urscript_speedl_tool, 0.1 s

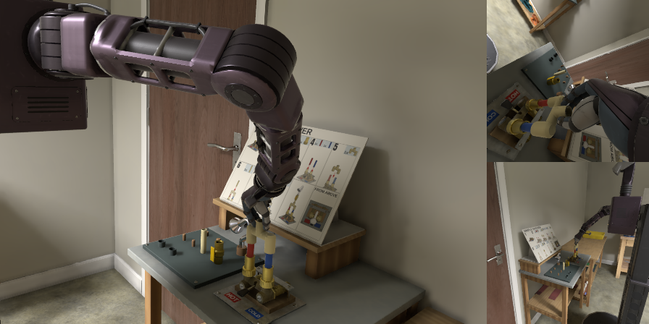R 57 332 829, 29 93 23, -60 -2 80, 17, tips 12 25 105, 20 54 106, 5 54 105, -8 35 47, -18 35 43. Base. Camera 513, 1 23 97, 100 -6 0

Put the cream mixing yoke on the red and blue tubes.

speedl(in_tool([0.005, -0.003, 0.008, 0.00, 0.00, 0.00]), a=5)
rq_move(249)
set_thumb([0.000, 0.000, 0.000])
set_index([0.000, 0.000, 0.000])
set_middle([0.000, 0.000, 0.000])
set_ring([0.000, 0.000, 0.000])
set_little([0.000, 0.000, 0.000])
set_base([0.000, 0.000, 0.00])
